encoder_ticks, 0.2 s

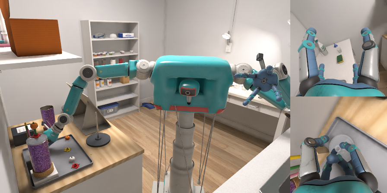R joints 48 86 -115 70 5 -20 -31, 336 -817 33, 39 -60 -70, -38 58 -72, 9, tips 0 -39 123, 12 0 126, 0 -17 79, -14 0 127. L joints 41 51 -8 132 -130 56 -41, 492 178 489, 79 -61 -7, -55 -76 34, 126, tips 0 73 123, 73 0 123, 0 -73 123, -73 0 123. Torso joints 471. Base. Camera 1153 -107 674, -93 -13 -34, -14 99 1
2591,3031,744,2840,2110,1816,1697,9,0,-39,123,12,0,126,0,-17,79,-14,0,127,2511,2626,1959,3555,563,2686,1584,126,0,73,123,73,0,123,0,-73,123,-73,0,123,471,0,0,2048

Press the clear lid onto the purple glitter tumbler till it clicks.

2604,3041,734,2854,2127,1810,1686,9,0,-40,123,1,0,120,0,-17,79,-4,0,123,2511,2626,1959,3556,564,2686,1584,126,0,73,123,73,0,123,0,-73,123,-73,0,123,471,0,0,2048
